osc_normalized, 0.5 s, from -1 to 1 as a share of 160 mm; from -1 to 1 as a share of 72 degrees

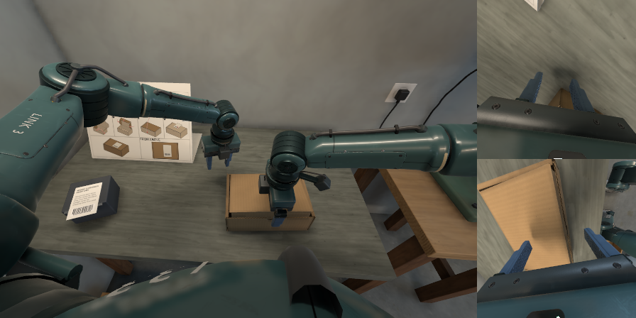R 402 7 135, 12 3 -99, -95 -28 -12, 100. L 533 209 89, 2 17 -98, 58 -81 -13, 52. Base. Head 15 46. Camera 107 21 588, 67 18 -72, 26 -96 0

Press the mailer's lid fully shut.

[-0.163, -0.050, -0.208, 0.008, -0.031, -0.001, -0.82, -0.383, 0.718, 0.064, 0.226, -0.236, 0.411, 0.13, 0.000, 0.000, 0.000, 0.000, 0.000]
